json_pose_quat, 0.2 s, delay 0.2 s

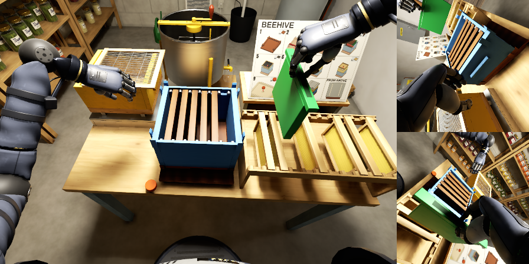R 511 -274 408, 17 -3 -98, 9 100 -1, 8, tips 15 30 124, 15 62 125, 7 44 63, -10 42 56, -22 42 51. L 581 231 276, 41 -3 -91, 7 100 1, 36, tips 15 -21 125, 21 -72 126, 4 -73 126, -12 -73 122, -27 -75 109. Base. Camera 124 -3 701, 59 -2 -81, -4 -100 0
{"right": {"position": [0.511, -0.274, 0.408], "rotation": [0.088, 0.046, 0.995, -0.009], "gripper": 0.008, "thumb": [0.015, 0.030, 0.124], "index": [0.015, 0.062, 0.125], "middle": [0.007, 0.044, 0.063], "ring": [-0.010, 0.042, 0.056], "little": [-0.022, 0.042, 0.051]}, "left": {"position": [0.581, 0.231, 0.276], "rotation": [0.211, 0.037, 0.977, -0.005], "gripper": 0.036, "thumb": [0.015, -0.021, 0.125], "index": [0.021, -0.072, 0.126], "middle": [0.004, -0.073, 0.126], "ring": [-0.012, -0.073, 0.122], "little": [-0.027, -0.075, 0.109]}, "base": [0.000, 0.000, 0.000]}

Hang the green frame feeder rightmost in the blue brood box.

{"right": {"position": [0.532, -0.173, 0.408], "rotation": [0.092, 0.042, 0.995, -0.004], "gripper": 0.000, "thumb": [0.017, 0.049, 0.118], "index": [0.019, 0.043, 0.118]}, "left": {"thumb": [0.015, -0.020, 0.125], "little": [-0.027, -0.074, 0.109]}}
